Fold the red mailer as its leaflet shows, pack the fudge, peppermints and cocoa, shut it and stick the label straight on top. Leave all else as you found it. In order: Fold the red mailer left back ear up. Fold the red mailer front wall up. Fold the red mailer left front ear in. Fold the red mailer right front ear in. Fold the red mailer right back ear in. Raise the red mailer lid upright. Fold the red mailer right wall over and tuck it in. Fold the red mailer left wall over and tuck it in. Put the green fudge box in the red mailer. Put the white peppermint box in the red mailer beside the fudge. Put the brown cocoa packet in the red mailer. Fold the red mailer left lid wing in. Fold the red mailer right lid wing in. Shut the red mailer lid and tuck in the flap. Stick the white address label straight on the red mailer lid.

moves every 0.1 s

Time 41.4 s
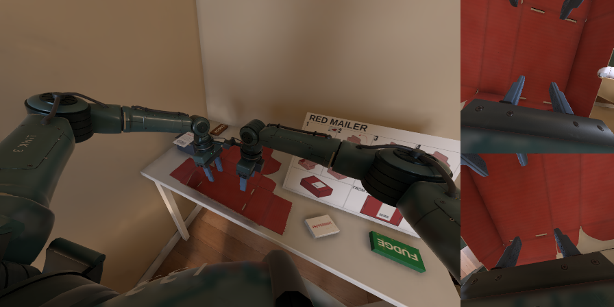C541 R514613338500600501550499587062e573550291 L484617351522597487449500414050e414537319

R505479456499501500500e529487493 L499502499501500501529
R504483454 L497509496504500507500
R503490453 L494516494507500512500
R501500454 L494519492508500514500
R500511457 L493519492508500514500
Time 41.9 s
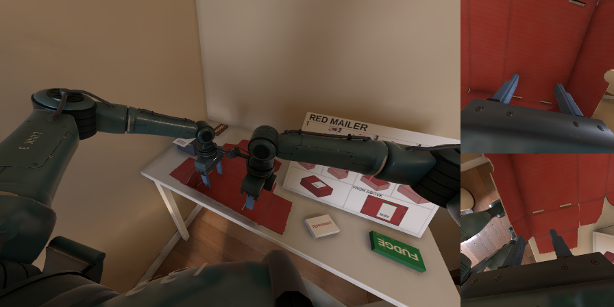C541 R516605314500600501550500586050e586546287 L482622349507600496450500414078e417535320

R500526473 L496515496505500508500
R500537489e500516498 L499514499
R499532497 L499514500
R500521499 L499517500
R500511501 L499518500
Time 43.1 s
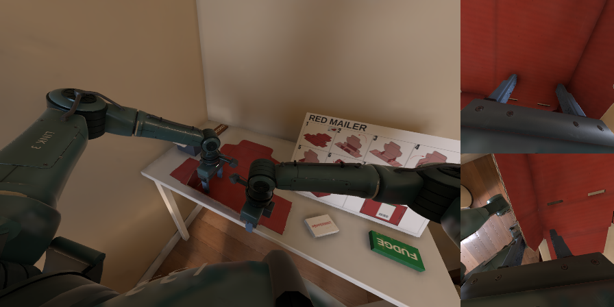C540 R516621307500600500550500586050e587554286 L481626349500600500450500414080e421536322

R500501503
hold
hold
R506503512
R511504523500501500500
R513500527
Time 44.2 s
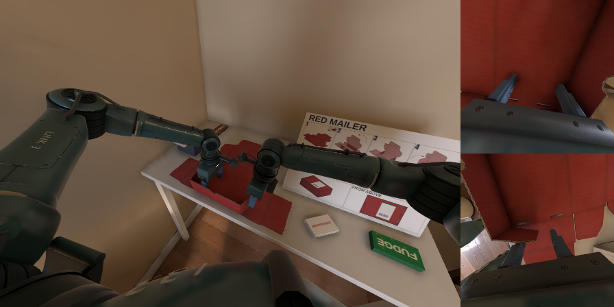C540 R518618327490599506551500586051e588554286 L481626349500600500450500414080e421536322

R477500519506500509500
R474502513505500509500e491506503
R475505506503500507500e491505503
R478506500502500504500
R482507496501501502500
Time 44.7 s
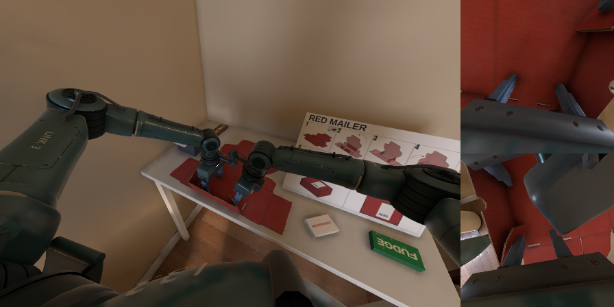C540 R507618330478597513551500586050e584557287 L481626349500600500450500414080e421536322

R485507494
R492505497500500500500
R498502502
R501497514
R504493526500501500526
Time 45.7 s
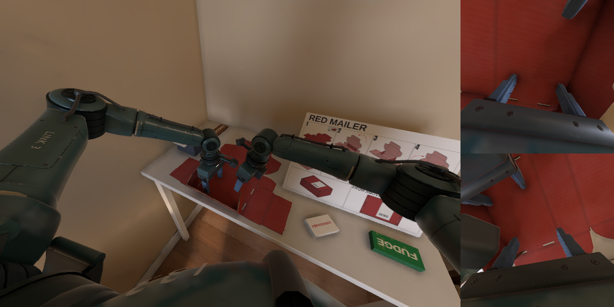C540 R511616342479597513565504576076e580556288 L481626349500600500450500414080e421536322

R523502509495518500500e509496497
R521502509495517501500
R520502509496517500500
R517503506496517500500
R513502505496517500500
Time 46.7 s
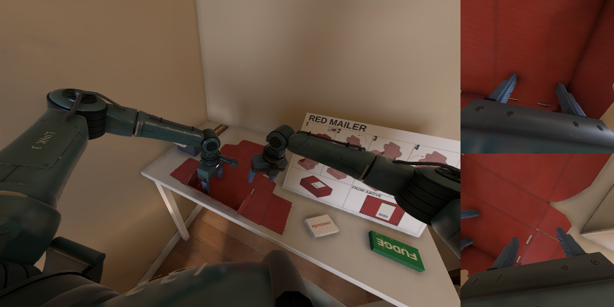C540 R528617346487599510598512514076e586556286 L481626349500600500450500414080e421536322

R508503502496517499500e501497500
R508502503496517499500e500499500
R508503502496517500500
R508503502497517500500
R508503502497517499500
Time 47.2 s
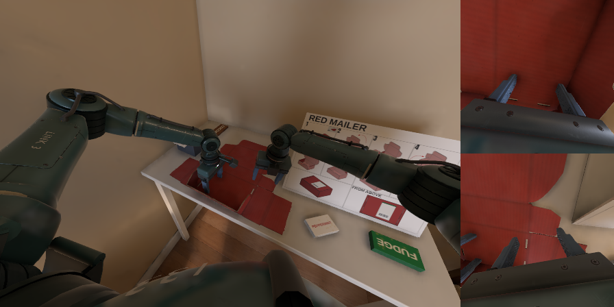C540 R532617346490599508597511480076e587555286 L481626349500600500450500414080e421536322

R509503502496518499500
R508503503496518500500
R508506502497517500500
R507509502497515499500
R504516503498510500500
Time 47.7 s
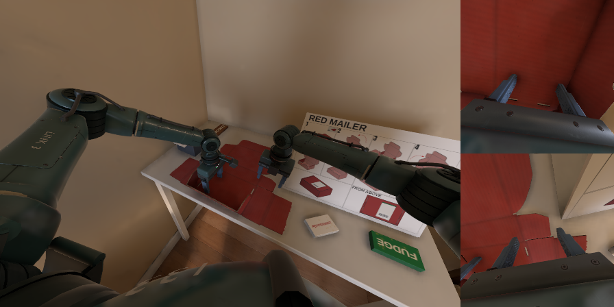C540 R536620347493600505586508450076e587556286 L481626349500600500450500414080e421536322

R500521503
R499519502499500500500
R499513502e496503501
R499508502e498499501
hold
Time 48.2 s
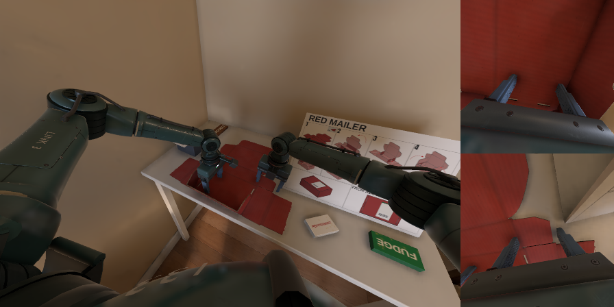C540 R536626347494600504586508449076e585559286 L481626349500600500450500414080e421537322

hold
R498504504
R496503506
R494502507501500501500
R493501507
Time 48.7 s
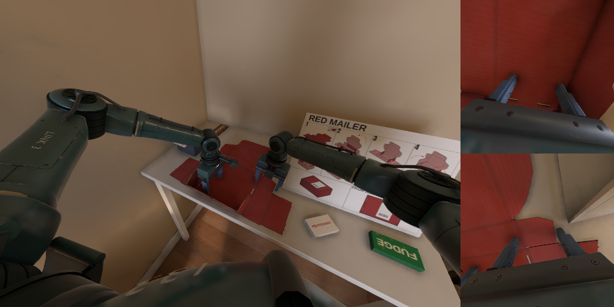C540 R534626348494600505586508449076e583559287 L481626349500600500450500414080e421536322

R495497505500500501500
R497493504
R497491504
R496490504
R495490504
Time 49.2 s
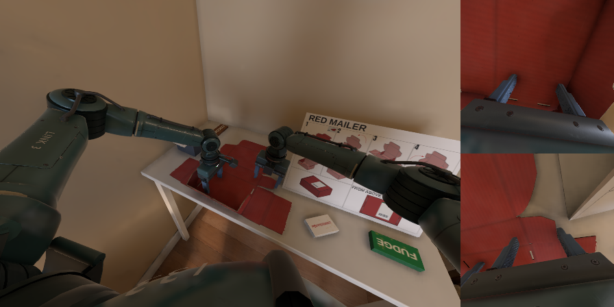C540 R534621349494600504585507449077e582557288 L481626349500600500450500414080e420536322

R495492505
R494492505
R495493505
R502501500
R509510496
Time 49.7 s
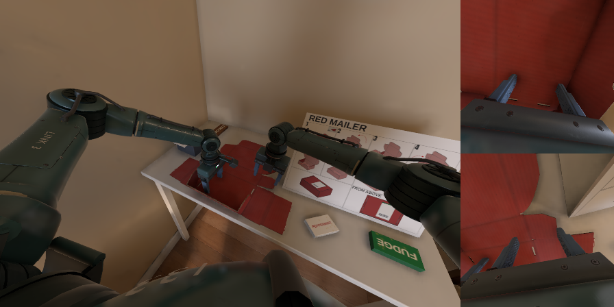C540 R534619349493600504586508449076e582556288 L481626349500600500450500414080e421536322

R509518497
R503519501
R496508504501500502500
R492494506502500504500
R492486507503500505500
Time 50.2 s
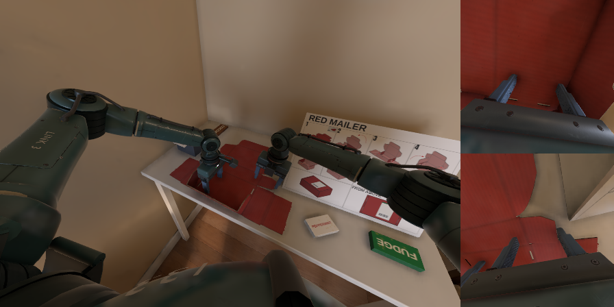C540 R534622349490599506585512449078e584559286 L481626349500600500450500414080e420536322

R489483508504500507479
R485484510505500508500e505494499
R480486512505500509467 L500518499
R473492514504499509500
R467500516504499509468
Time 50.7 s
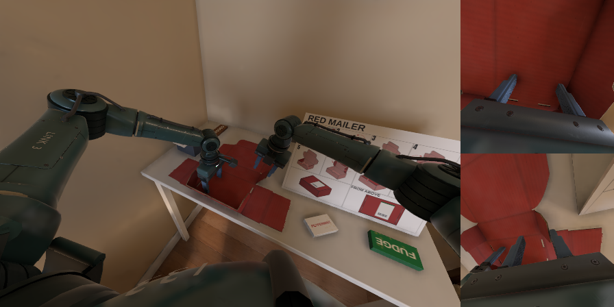C540 R528610354479597514583525450045e585555287 L480626350499600501450500413080e420537323

R468516517505500511500
R475529513506500512500
R486535508505500510500
R488520509505500509500
R492516506504500506500
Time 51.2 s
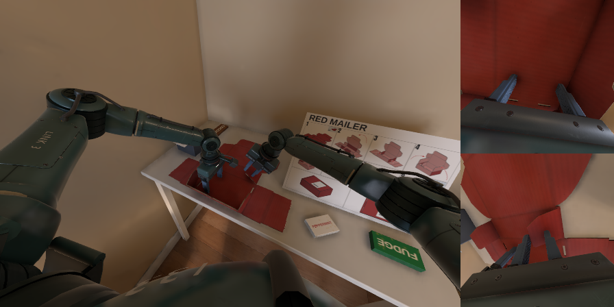C540 R517619359463590522577543454028e581563286 L481626349500600500450500413080e421536322

R494514505502500504500
R497510504
R500503502500500499506
R505491501497500494500
R511483500493500489500
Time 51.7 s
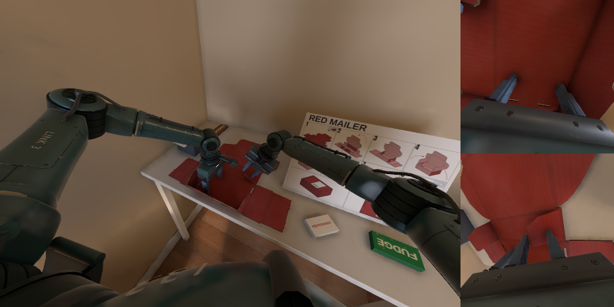C540 R517620359465591522578542453034e580564286 L481626349500600500450500413080e421536322

R515487500491500487496e488476511
R518496500490500486486
R520503500489500487500
R520508499487499490500
R520512499485499492500
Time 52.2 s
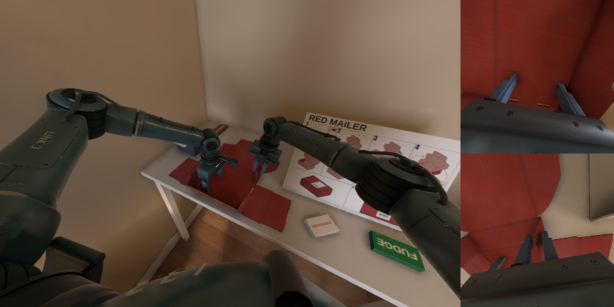C540 R527618358487599503585513449020e570556291 L481626349500600500450500413080e421536322

R518512499485499494500
R510508499491499497500
hold
R502502502499500499500
R501502502
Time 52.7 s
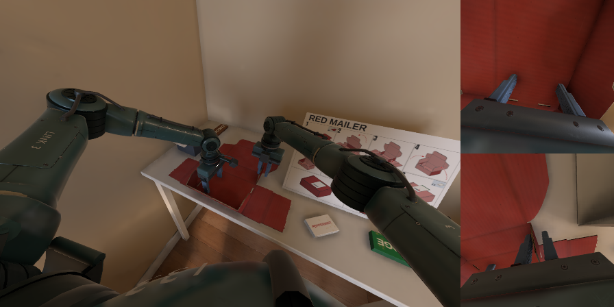C540 R532620357493599488586500449020e559555293 L481626349499600500450500413080e421536322

hold
R500502502500501500496
hold
R500502502500500500496
hold
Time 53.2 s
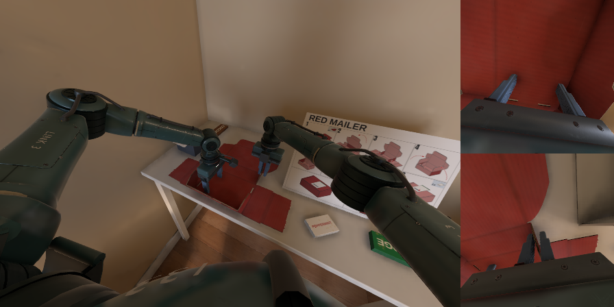C540 R532620357493599489586500448012e559555293 L481626349500600500450500413080e421536322

R500502501500500500497
hold
R501502501499500500497
hold
R503503501499500499497
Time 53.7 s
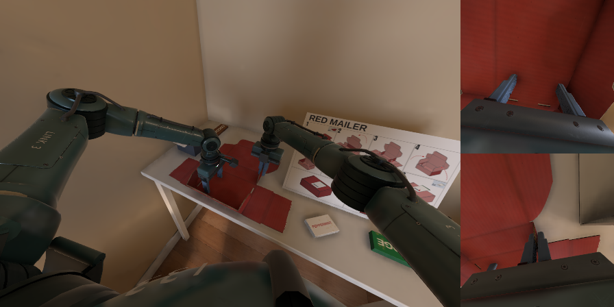C540 R531620357492599489586502449003e559555293 L481626349500600500450500414080e421536322

hold
R504502500
R501497500503499496500
R497492498507498494500
R495489494509499494506
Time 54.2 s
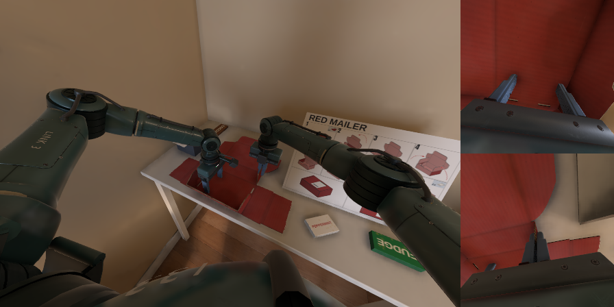C541 R530619356498600498587500451003e564555292 L481626349500600500450500414080e421536322

R493488490508499495500
R492490488507499496500
R491493488507499496500e515491498
R491496486507499496500e513491498
R490499485507499496500
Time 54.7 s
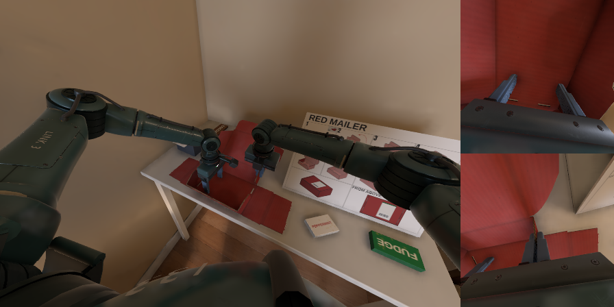C540 R527614350508598516587501451003e576551291 L481626349500600500449500414080e421536322

R490502485506499496500
R490505485506499496500
R490507485506499496500
R490510486505499496500
R492511489504499497500
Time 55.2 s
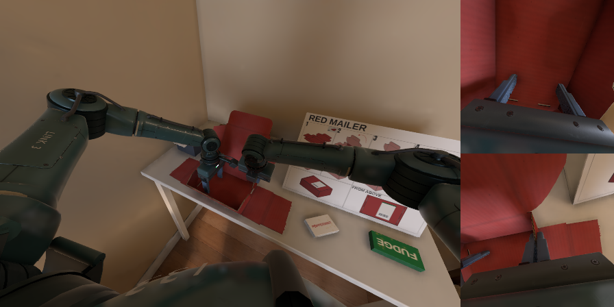C540 R523615344517594531587501451003e578550290 L481626349500600500449500414080e421536322

R492512490503499497500
R493514491503500498500
R493515491502499498500
R494515493502499499500
R495515494501500499500
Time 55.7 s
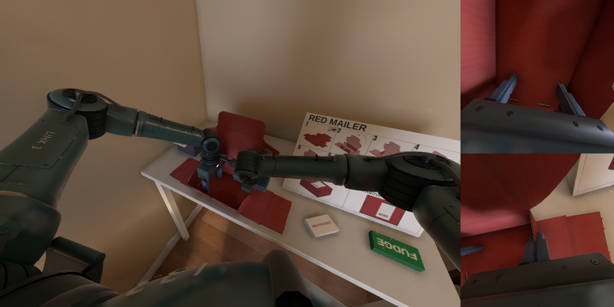C540 R520619339521590539587500451003e576551291 L481626349500600500449500414080e421536322

R496512496500500500500
R498509499
hold
hold
R499508500
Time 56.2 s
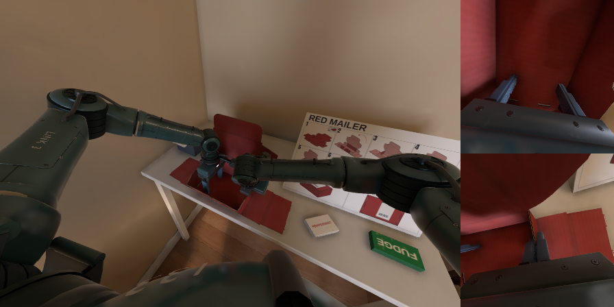C540 R520620338522589540587501451003e576552291 L481626349500600500449500414080e421536322

R498509499 L499516499
L499508500
R499507501 L499498500e498494499
R500506501 L499480500
L501462502
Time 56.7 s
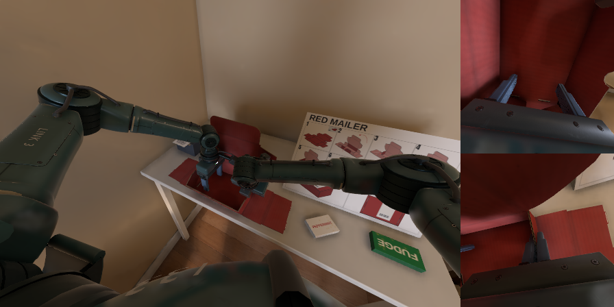C541 R519621337521589539587501451003e576553290 L481622348500600500449500414079e420534321

L498458504
R500505500499500500500 L492463505499500501518
L480477510497500502500e490489494
L471492515496501502500e488496494
L474500513497500502500
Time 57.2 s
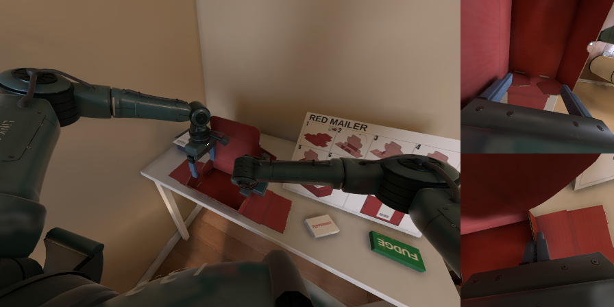C541 R519621337522589539587500451003e575553290 L471606353498600496449496414097e413527317

L483501508498500501500
L493501504
L498501501
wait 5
L500500499
hold
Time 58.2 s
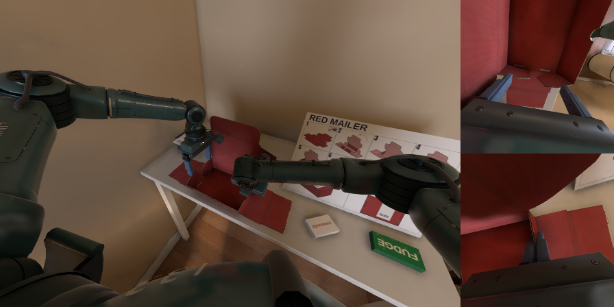C541 R519621337522589539587500451003e575553290 L468606354498600495449494414097e411527317

hold
hold
R501505500499500500490 L499507498499499501497
L497513497499498501500
L497515498
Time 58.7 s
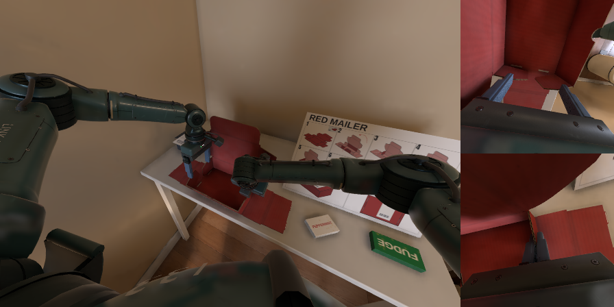C541 R519621337522589539587500451002e575553290 L468609353497600494451493413094e411528317

R500505500499500500524 L499513499500499500500
L499514499
hold
hold
hold
hold
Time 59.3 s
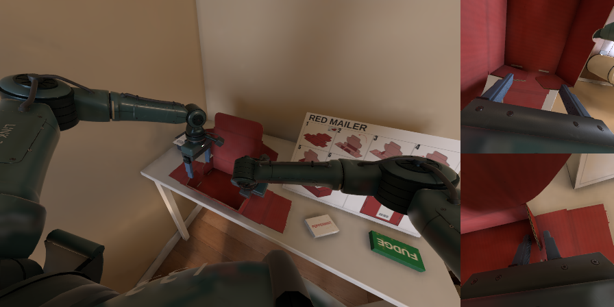C541 R519622337522590539587500451026e575554290 L468609354496600494451493413094e412529317

R500499501499500500500 L499514498500500499494
R498490499497500502500e502490501 L501515499501500499500
R497478495494500504500 L503515499502500498492
R497466490489500507500 L505516498502500498500
R502462485486500509519 L505517498502500498500
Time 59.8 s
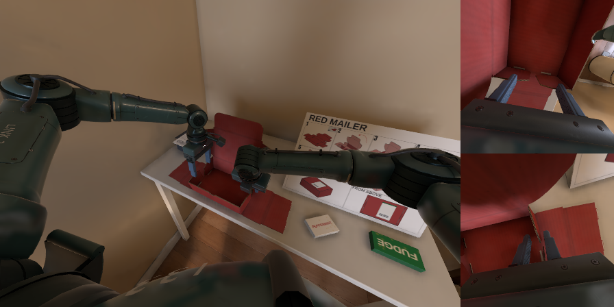C541 R518613335516594530587501451026e578549290 L470609354498600496451496413079e412529318

R517475480485499514500 L505517498502501498500
R533495475485499517500 L504518499501501499500
R540510475488499515500 L502518498500500500500
R540519476492499511500e546513466
R535528479495500506500e536510469
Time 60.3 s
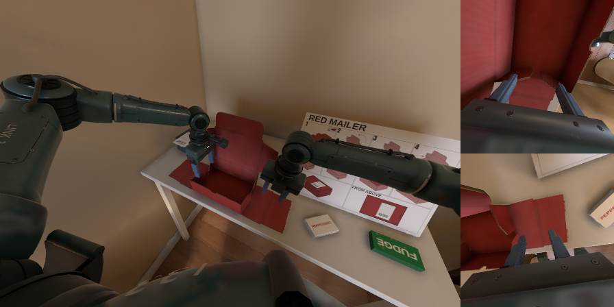C540 R534610321490599508587513452045e603552276 L473610355500600501451501413079e412529318

R530533483498500502500e525513474
R519532491
R506527498
R500520502
R499514502
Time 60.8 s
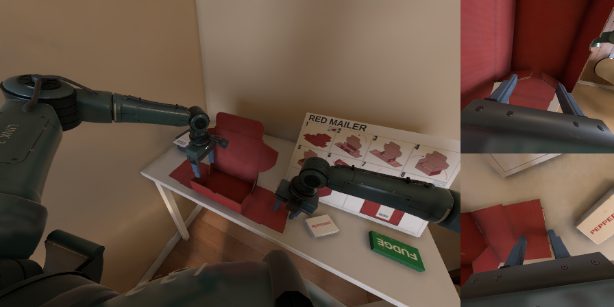C540 R543625316488599507586514452045e609558269 L473610355500600501451501413079e413529318

R499507502
hold
hold
R497503503 L495517499498500501496
R495503505
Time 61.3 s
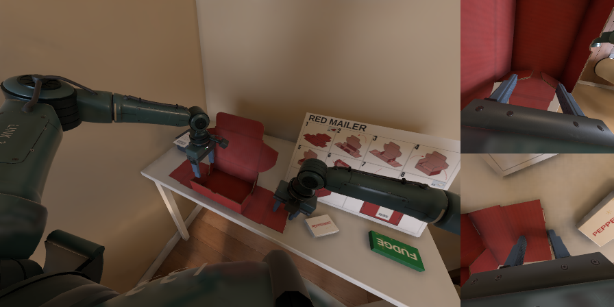C540 R543626317489599507586513451046e608559269 L473610355500600501451501413078e412529318

R493502506
R492501507
R494496506
R494492505
R494488505 L496516498
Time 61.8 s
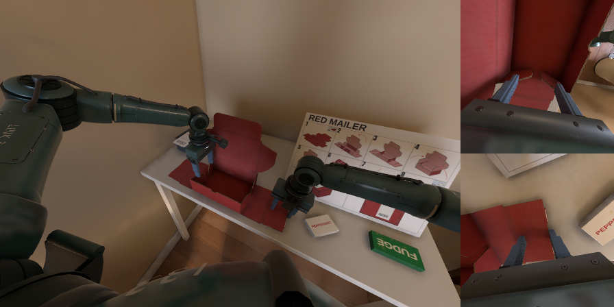C540 R542625318490599506586512451047e607558271 L472610355500600501451501413073e412529318

R493486505
R491485506
R489485507
R487486508
R485488509
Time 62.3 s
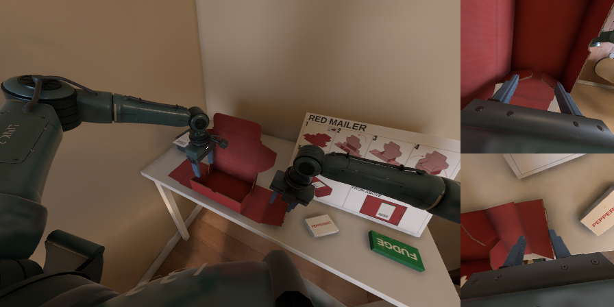C540 R539617319490599506586512451048e605555273 L472610355500600501451501413073e412529318

R484490510e490494510
R485493509501499502460
R500500501502499503460
R517506492502500504460
R526510487502500505462
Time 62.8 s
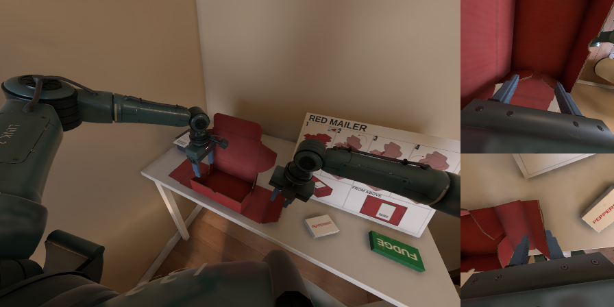C540 R539614319488599507586514452028e607554272 L473610355500600501451501413073e413529318

R527510486503500505500
R523515488503500504500
R517520491502500504500
R508523496
R502522500500500501500
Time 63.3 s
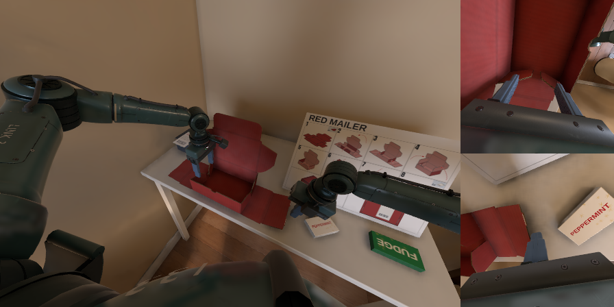C540 R550622313480597511585523453000e617558259 L472610355500600501451501413073e412529318

R499514502e499502501
hold
hold
hold
hold
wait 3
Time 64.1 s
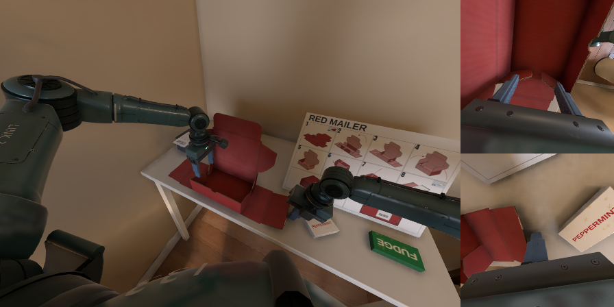C540 R550626313480597512585523453000e617559259 L473610355500600501451501413073e413529318

R494500505501500503500
R488500509503499507500
R483500511506499511500
R480500512508500514500
R475500514508500515500
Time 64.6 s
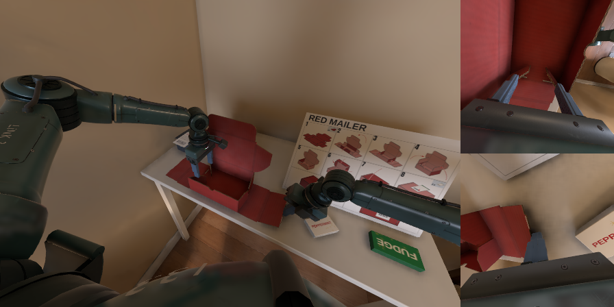C540 R543625317464591520580541456000e617562257 L471611355498600501451500413075e412529318

R473499515509500516500
R474495514509500517500
R483492510508501516500
R489489508507501514500
R490487507506500511510
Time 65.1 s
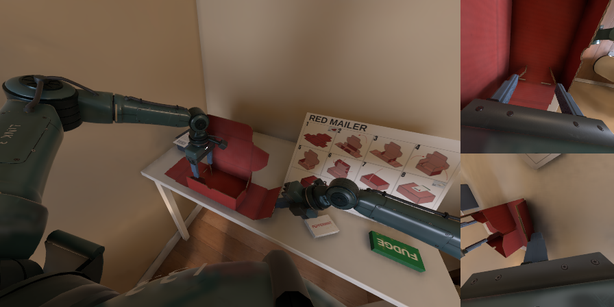C541 R534620322441574532565567464000e618567252 L471611355498600500451499413076e413530318

R489483508504500507507
R486481509501500503517
R485485510e495494514
R487490509500500500526
R490494507
